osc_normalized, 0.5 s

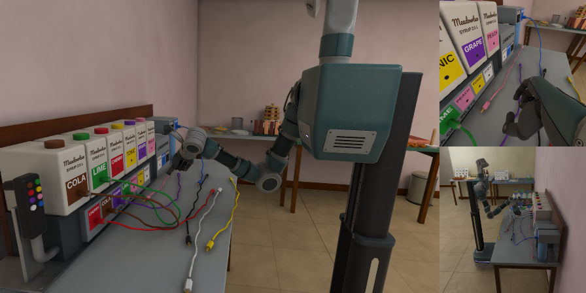R 551 -210 963, 54 3 -84, 5 -100 0, 15, tips 17 26 107, 17 68 108, 6 43 74, -10 40 66, -21 39 60. Base. Camera 261 660 1290, 10 -97 -23, -99 -11 3

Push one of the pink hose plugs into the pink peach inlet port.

[0.539, 0.013, -0.419, -0.002, -0.012, -0.001, 0.88, 0.003, 0.014, -0.005, 0.003, -0.047, 0.000, 0.000, 0.000, 0.000, 0.000, 0.007, 0.000, 0.000, 0.000, 0.000, 0.000, 0.000, 0.000]
